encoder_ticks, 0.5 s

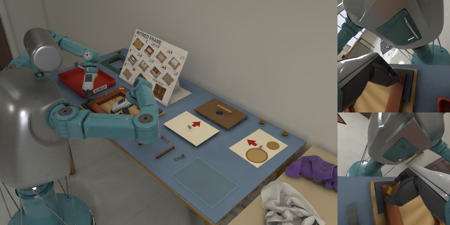R joints 110 57 -90 116 130 -82 -77, 397 -185 46, -3 2 -100, -70 72 3, 22, tips 15 22 125, 15 74 125, 6 44 74. L joints 122 37 -101 114 132 -66 -67, 397 75 50, 1 1 -100, 69 73 1, 0, tips 15 -41 125, 17 -50 125, 6 -44 66. Torso joints 127. Base. Camera -271 -1218 973, 56 59 -58, 73 -69 0
3303,2697,1029,3371,3525,1116,1171,22,15,22,125,15,74,125,6,44,74,3431,2472,897,3350,3549,1303,1285,0,15,-41,125,17,-50,125,6,-44,66,127,0,0,2048

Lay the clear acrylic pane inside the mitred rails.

3309,2696,1035,3371,3533,1110,1176,20,15,23,125,15,71,125,6,44,74,3423,2472,893,3350,3545,1307,1281,0,15,-44,124,18,-47,124,6,-44,68,126,0,0,2048
